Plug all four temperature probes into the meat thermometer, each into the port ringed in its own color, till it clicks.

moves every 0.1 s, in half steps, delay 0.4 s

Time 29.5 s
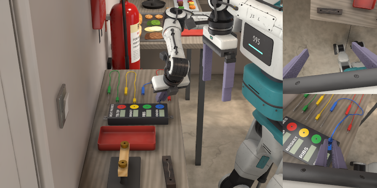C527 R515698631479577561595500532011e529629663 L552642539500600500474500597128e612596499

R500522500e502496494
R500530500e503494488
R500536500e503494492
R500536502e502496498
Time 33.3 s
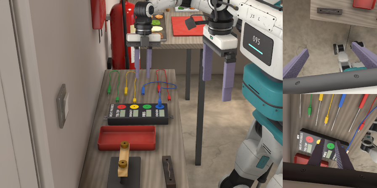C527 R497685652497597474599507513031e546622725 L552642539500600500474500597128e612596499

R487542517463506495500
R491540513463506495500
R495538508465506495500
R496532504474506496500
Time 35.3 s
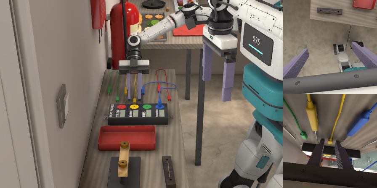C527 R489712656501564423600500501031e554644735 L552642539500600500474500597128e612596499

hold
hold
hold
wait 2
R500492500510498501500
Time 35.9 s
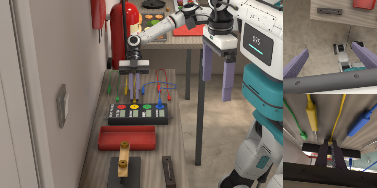C527 R489712656501564423600500501011e554644735 L552642539500600500474500597128e612596499

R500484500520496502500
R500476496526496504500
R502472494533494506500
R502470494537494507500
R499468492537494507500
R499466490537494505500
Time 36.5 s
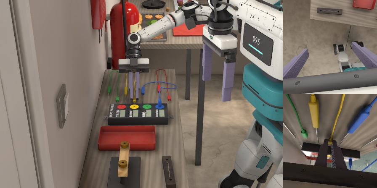C527 R489711656501568427600501502011e553642735 L552642539500600500474500597128e612597499

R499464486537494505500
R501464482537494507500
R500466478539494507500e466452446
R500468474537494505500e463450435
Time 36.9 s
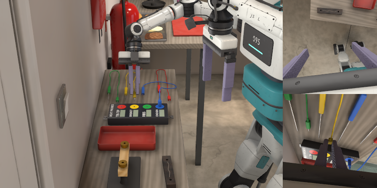C527 R489704655500586449600505508012e550635732 L552642539500600500474500597128e612596499

R500470470537494505500
R501476466537494507500
R501480462537494507500
R501488462537494507500
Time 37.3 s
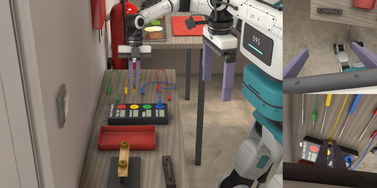C527 R489697652497596471599507513011e543625722 L552642539500600500474500597128e612596499

R501494460537494507500
R501504462537494507500
R501512466537494507500
R502518472537494507500e496502398
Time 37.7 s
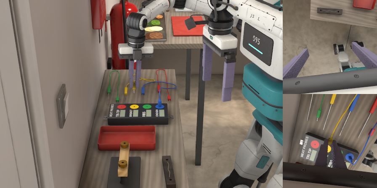C527 R489691644493600503598506520011e535617704 L552642539500600500474500597128e612596499

R502522478535494505500e500510402
R501522484535494505500e505518407
R499522490535494507500
R500520494529494506500
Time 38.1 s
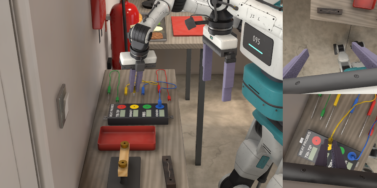C527 R489691635487594530596505526011e531614681 L552642539500600500474500597128e612596499

R500516496518496505500
R500508498508498501500
hold
R500500502
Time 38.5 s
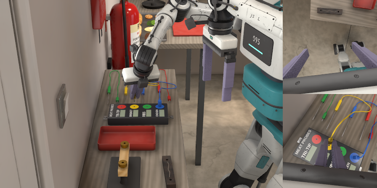C527 R490696632481582554595501531011e532618660 L552642539500600500474500597128e612596499

hold
hold
R502506500
R502512500
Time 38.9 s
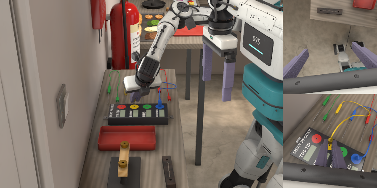C527 R489698631479577561594500533011e533621655 L552642539500600500474500597128e612596499

R502516500
R500516498
R500518500
R500522500
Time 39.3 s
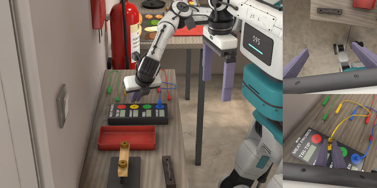C527 R490698631479577560594500533011e533621655 L552642539500600500474500597128e612596499

R502530500
R502534500
R500534500
hold
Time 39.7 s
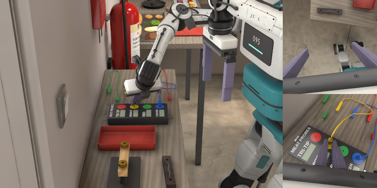C527 R490702631479576561594500533011e532623654 L552642539500600500474500597128e612596499

R502514500
R502502502
R502498500
R502496500
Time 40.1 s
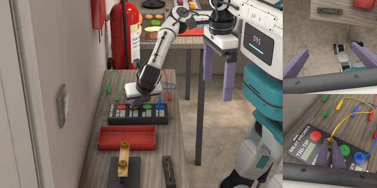C527 R490704631478575562595501533011e532626653 L552642539500600500474500597128e612596499

hold
hold
hold
R500500500
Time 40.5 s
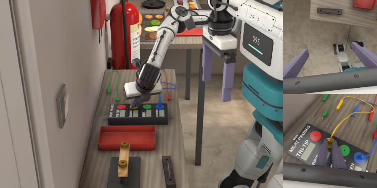C527 R490704631479576561594500533011e532625654 L552643539500600500474500597128e612597499

hold
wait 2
R500500500500500500520
hold
hold
